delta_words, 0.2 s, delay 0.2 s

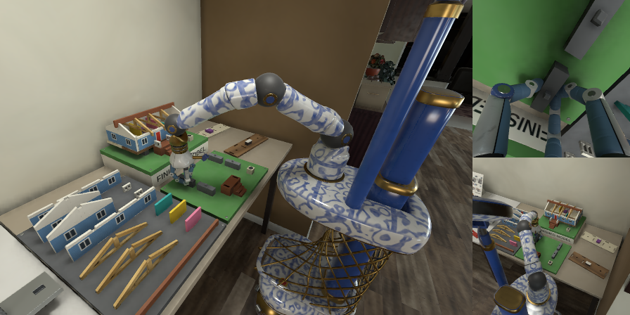R -172 536 695, 6 100 8, -48 10 -87, 14, tips 0 -21 146, 6 11 141, -6 11 141. Base. Camera 558, 3 51 86, 100 -7 0

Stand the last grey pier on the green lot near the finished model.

R down 13 tipaway 0 close 14t500521489i488486489m511486491 B500500500
